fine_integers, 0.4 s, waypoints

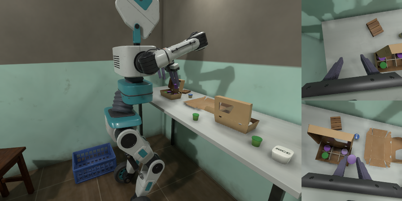R 408 58 142, 37 4 -93, 12 -99 0, 36. L 455 378 139, 25 2 -97, 5 -100 0, 70. Base. Camera -257 -946 390, 38 87 -31, 91 -41 -1
40831,5756,14238,-30633,-1843,-5843,3595,45540,37762,13881,-31064,-838,-3945,6992,0,0,0

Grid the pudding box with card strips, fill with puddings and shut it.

41922,14221,11303,-30183,-3609,-5853,3387,45542,37729,13894,-31079,-834,-3953,6992,-3,-1,1
